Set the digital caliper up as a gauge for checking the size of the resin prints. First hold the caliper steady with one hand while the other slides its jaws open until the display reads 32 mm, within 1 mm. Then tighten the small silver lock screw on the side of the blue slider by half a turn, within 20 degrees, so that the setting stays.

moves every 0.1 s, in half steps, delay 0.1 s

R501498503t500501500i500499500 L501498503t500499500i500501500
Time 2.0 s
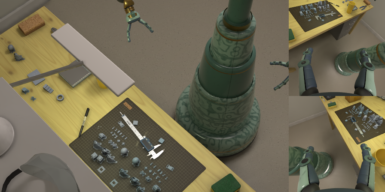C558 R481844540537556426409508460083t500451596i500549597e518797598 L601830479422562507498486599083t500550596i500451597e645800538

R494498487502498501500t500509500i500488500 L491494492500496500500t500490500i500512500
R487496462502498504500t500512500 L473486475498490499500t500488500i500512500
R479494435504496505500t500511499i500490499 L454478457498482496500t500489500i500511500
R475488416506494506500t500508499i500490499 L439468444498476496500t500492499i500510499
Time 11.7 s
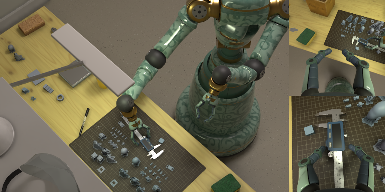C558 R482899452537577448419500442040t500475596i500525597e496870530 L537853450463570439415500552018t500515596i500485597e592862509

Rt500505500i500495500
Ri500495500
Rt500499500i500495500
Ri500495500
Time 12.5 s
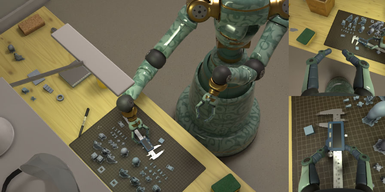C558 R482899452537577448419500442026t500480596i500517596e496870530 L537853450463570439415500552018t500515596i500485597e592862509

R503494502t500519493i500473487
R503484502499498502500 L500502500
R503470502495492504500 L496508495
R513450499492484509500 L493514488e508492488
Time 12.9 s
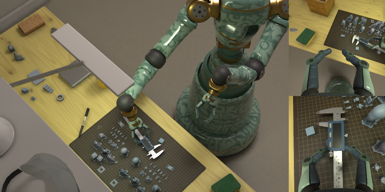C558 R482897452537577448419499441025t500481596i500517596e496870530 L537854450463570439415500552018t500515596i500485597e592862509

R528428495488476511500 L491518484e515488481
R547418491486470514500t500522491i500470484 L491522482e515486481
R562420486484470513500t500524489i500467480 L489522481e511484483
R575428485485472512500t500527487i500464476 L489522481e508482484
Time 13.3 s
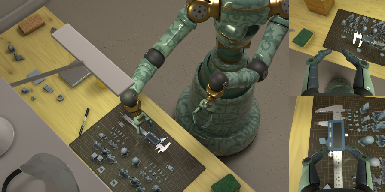C558 R489883450540575448432486428025t500481596i500517596e495868529 L534858446462570439415500552018t500515596i500485597e594860506

R584436482487474513500t500529484i500462472 L491524482e507480486
R580450481488478511500i500462471 L491520484e505482489
R565464486493484507500 L493514488e501484491
R542478492495490504500 L497510493e499490494
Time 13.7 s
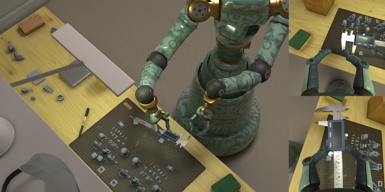C558 R506871446543574449447475419024t500482596i500517596e497867525 L532863442463570439415500552018t500515596i500485597e596857503

R518488498
hold
hold
hold
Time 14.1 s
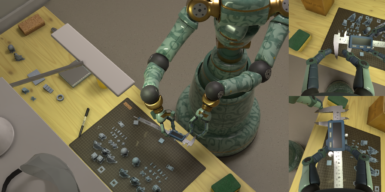C558 R509870445544574449450473418024t500482596i500517596e499867523 L531864441463570439415500552018t500515596i500485597e596856502

hold
L496504495498500496500
L493510488496500492500e492478494
L494516487494500491500e494474491
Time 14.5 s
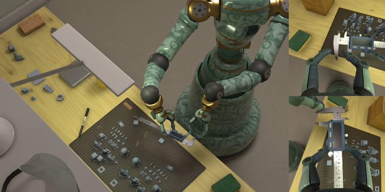C558 R509870445544574449450473418024t500482596i500517596e499867523 L530865440464570438415502552018t500515596i500485597e595855502

L496520488494500491500e496478492
L498516492e494482494
L501508496498500496500e495486497
L502502501
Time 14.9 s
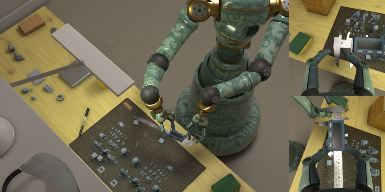C558 R509870445544574449450473418024t500482596i500517596e499867523 L529869437467570436415508552018t500515596i500485597e594851501

hold
hold
hold
hold
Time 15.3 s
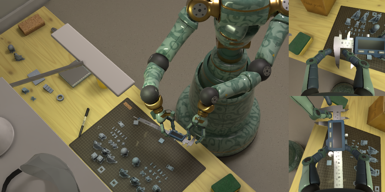C558 R509870445544574449450473418024t500482596i500517596e499867523 L529869437468570436415509552018t500515596i500485597e594850500

hold
hold
hold
Lt500496500i500506500
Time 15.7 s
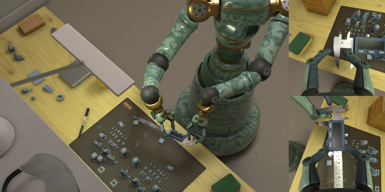C558 R509870445544574449450473418024t500482596i500517596e499867523 L529869437468570436415509552018t500515596i500485597e594850500

hold
Lt500496500
R502496504 Lt500496500i500506499
R498496506 Lt500496500i500506499
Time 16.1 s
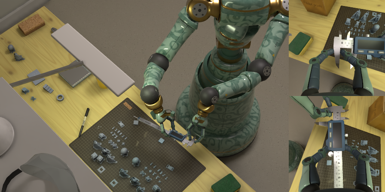C558 R509870445544574449450473418024t500482596i500517596e499867523 L529869437468570436415509552010t500511596i500490597e594850500

R492498509 Lt500498499i500505498
R491498511 Lt500493497i500511495
R492498509 Lt500492497i500511495
R496498507 Lt500492497i500511495
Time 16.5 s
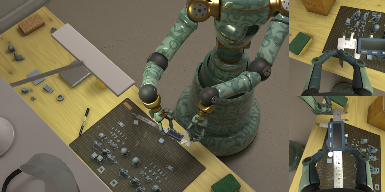C558 R507870446544574449450473418024t500482596i500517596e498867524 L529869437468570436415509552000t500506595i500498594e594850500

R497498505 Lt500498502i500500503
Li500500502
Lt500497501
Lt500495498i500506497
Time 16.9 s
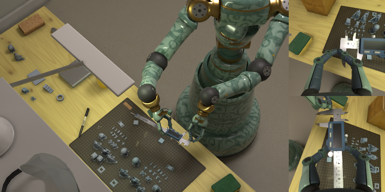C558 R507870446544574449450473418024t500482596i500517596e498867524 L529869437468570436415509552000t500506597i500497597e594850500

Lt500489494i500515491
L502498504t500493496i500511495
L499496504501500503500t500497498i500506497
L497494508503502507500t500506500i500495500
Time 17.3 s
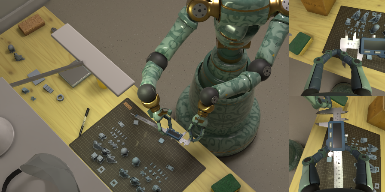C558 R506870446544574449450473418024t500482596i500517596e498867524 L529869437468570436415509552000t500504596i500497597e594850500

L495494511503502507500t500511500i500488500
L494496513503502507500t500510500i500488500
L493500510504502505500t500506500
L496502507504502505500
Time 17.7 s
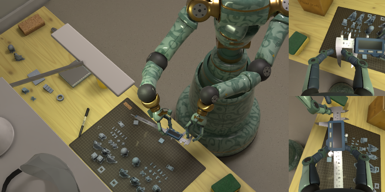C558 R507870446544574449450473418024t500482596i500517596e498867524 L527869439464569438416504553015t500514596i500488596e594851501

L499504504
L502506501
L503508499
L500508500
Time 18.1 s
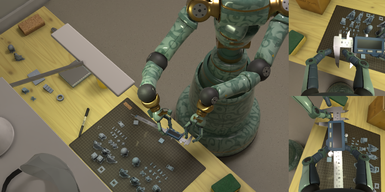C558 R507870446544574449450473418024t500482596i500517596e498867524 L527870438462570439416502554019t500515596i500485596e594852501

L502506501
L502502501
hold
hold
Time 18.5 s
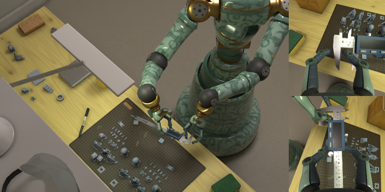C558 R507870446544574449450473418024t500482596i500517596e498867524 L526872438462570439416502554019t500515596i500485596e593852502

hold
L504492505496498495500
Rt500529483i500462472 L506486506492496490500
L506488506494498491500
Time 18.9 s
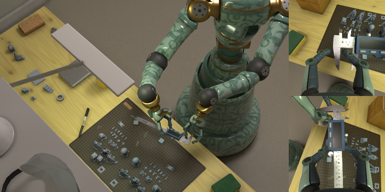C558 R507870446544574449450473418024t500482596i500517596e498867524 L526871438465570437415505553019t500515596i500485596e593851502

L504494505
hold
hold
L503500502
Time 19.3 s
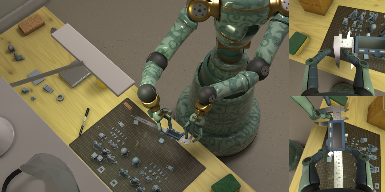C558 R507870446544574449450473418024t500482595i500517596e498867524 L527870439467569436415508553019t500515596i500485596e593851501

L502502501
hold
hold
hold
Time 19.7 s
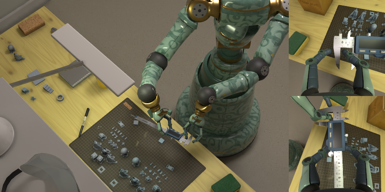C558 R506870446544574449450473418024t500482595i500517596e498867524 L527871438467569436415508553019t500515596i500485596e592851502

Lt500495500i500504500
hold
Lt500495500i500504500
Lt500495500i500504500
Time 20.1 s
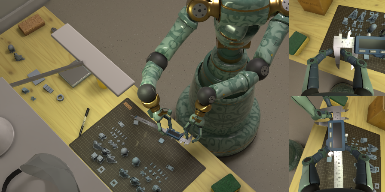C558 R507870446544574449450473418024t500482595i500517596e498867524 L526871438467569436415508553012t500511596i500488597e593851502

Lt500499500i500504500
Li500504500
Lt500495498i500504498
Lt500489496i500511495
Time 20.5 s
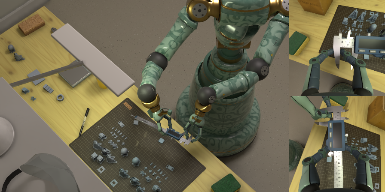C558 R507870446544574449450473418024t500482595i500517596e498867524 L526871438467569436415508553009t500510597i500490597e592851502

Lt500488495i500513494
Lt500492497i500509496
Lt500494497i500508496
Lt500504502i500500503
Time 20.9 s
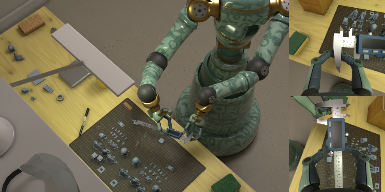C558 R507870446544574449450473418024t500482595i500517596e498867524 L526871438467569436415508553000t500503595i500496594e593851502

hold
Li500501502
Lt500497499i500503499
L502498504501500503500t500487494i500516490
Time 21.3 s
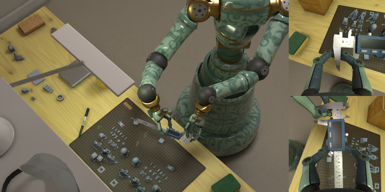C558 R507870446544574449450473418024t500482595i500517596e498867524 L526871438467569436415508553000t500507597i500496597e592851502

L502498504502502504500t500478486i500528477
Lt500477484i500529474
Lt500485490i500520485
L502498504501500503500t500493496i500509495
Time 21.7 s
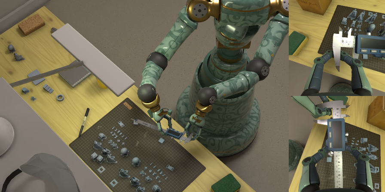C558 R507870446544574449450473418024t500482595i500517596e498867524 L526871438465569437416506553000t500504596i500499595e593851502

L502498504506502509500t500499499i500502499
L502496504512506518500i500502499e514496490
L502498504516508523500
L504498505517508526500
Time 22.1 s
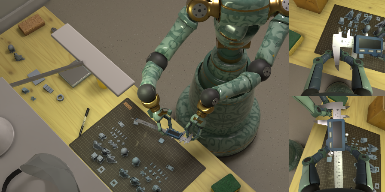C558 R507870446544574449450473418024t500482595i500517596e498867524 L526871439458570442417496556000t500505596i500497596e595852501

L502500504515508524500i500503498
L502498504515508524500
L502500504515508524500
L503500502515508524500
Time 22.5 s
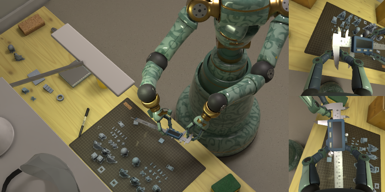C558 R506870446544574449450473418024t500482595i500517596e498867524 L526871439442567453423474559000t500505596i500497596e598854500

L503500502515508524500
L504498505516508523500t500492496i500510495
L502498504510504514500t500482488i500524482
Lt500475479i500530467
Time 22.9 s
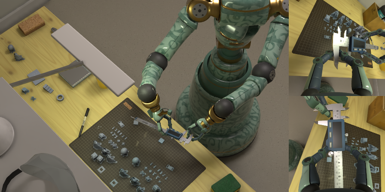C558 R507870446544574449450473418024t500482595i500517596e498867524 L526871439429561464432456559000t500504595i500500594e599856501

Lt500481486i500524478
Lt500487492i500516489
Lt500488493i500514491
R498498506 Lt500487493i500515491
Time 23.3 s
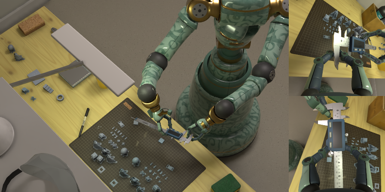C558 R507870446544574449450473418024t500482595i500517596e498867524 L526871439429560464433455558000t500504595i500500594e599856501

R494498508
R493498507
R493498507
R496498507
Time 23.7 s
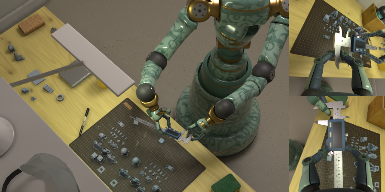C558 R505870447544574449450473418024t500482595i500517596e497867525 L525871439429560464433455558000t500505596i500500594e599856501

R496498507 L505496503
hold
R499498504
hold
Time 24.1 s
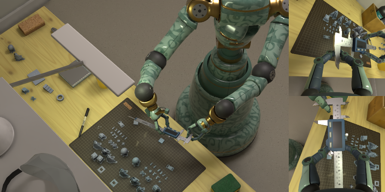C558 R504870448544574449450473418024t500482595i500517596e496867526 L526871439429560464433455558000t500505596i500500594e599856501

hold
hold
hold
hold
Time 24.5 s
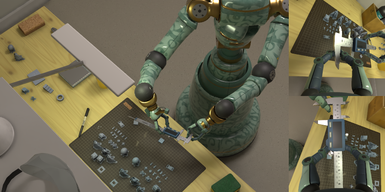C558 R504870448544574449450473418024t500482595i500517596e496867526 L526871439429561464432455558000t500505596i500500594e599856501

Lt500488494i500512493
Lt500499498i500499499
Lt500511500i500485502
Lt500514500i500481502
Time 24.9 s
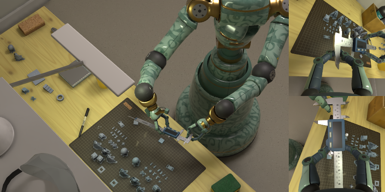C558 R504870448544574449450473418024t500482595i500517596e496867526 L526871439429561464432455558000t500507596i500499594e599856501

hold
hold
hold
hold
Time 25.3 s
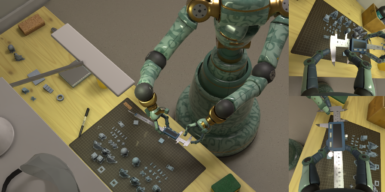C558 R504870448544574449450473418024t500482595i500517596e496867526 L526871439429560464432455558027t500520596i500481596e599856501

hold
L503496502
L506494502
L508494503
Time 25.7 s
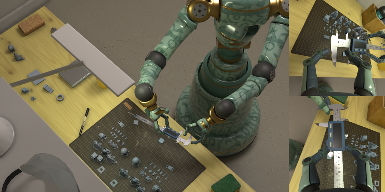C558 R504870448544574449450473418024t500482595i500517596e496867526 L526871439429561464433455558028t500520596i500480596e599856501

L511492502
L513488499
L514480500
L515472503
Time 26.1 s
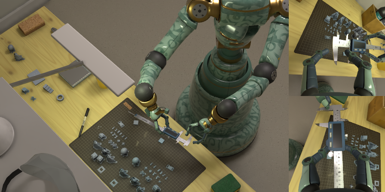C558 R504870448544574449450473418024t500482595i500517596e496867526 L528869439429560464432455558028t500520596i500480596e600856500

L516468506
L514466507
L510474507
L505486503
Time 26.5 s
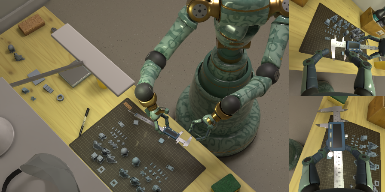C558 R504870448544574449450473418024t500482595i500517596e496867526 L530863439429560464432455558028t500520596i500480596e603855499

hold
hold
L502498504
Lt500502501i500498501
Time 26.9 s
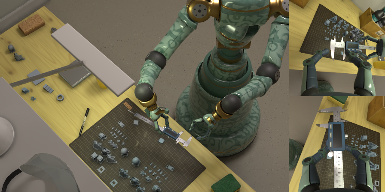C558 R504870448544574449450473418024t500482595i500517596e496867526 L530862439429560464433455558028t500520596i500480596e603855499

Lt500510503i500491503
Lt500519502i500480502
Lt500523500i500475500
Lt500519498i500479498
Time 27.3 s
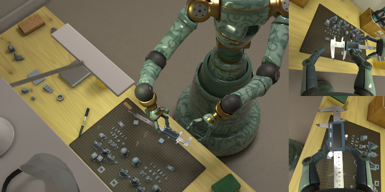C558 R504870448544574449450473418024t500482595i500517596e496867526 L530862439429560464433455558054t500533599i500468599e603855499

Lt500512497
Lt500506498
Li500498499
Lt500501500i500500499
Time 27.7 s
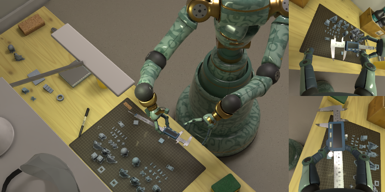C558 R504870448544574449450473418024t500482595i500517596e496867526 L530862439429560464433455558083t500549596i500451597e603855499

R509496504497492501500 L507496504506500502500t500491498i500511496
R520494506495478504500 L513492509515498503500t500487496i500511496e509492494
R530494508490466508500 L524490514524496504500t500488494i500511493
R539492510487454508500 L535490519531494504500t500490491i500512490
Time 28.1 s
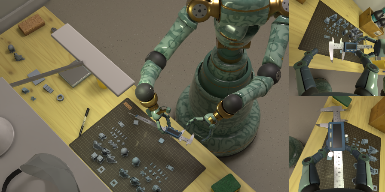C558 R507870449548573452459470414024t500482595i500517596e497867525 L532862440428562468432450554066t500539594i500462594e604854498

R544492513484448509500 L540492522535494505500t500488491i500511491
R547492512484446509500 L545496526535494505500t500489494i500510494
R545492511486448510500 L549500528535496505500t500492497i500510498
R545492511485448512500 L552502527535496505500t500488499i500511499
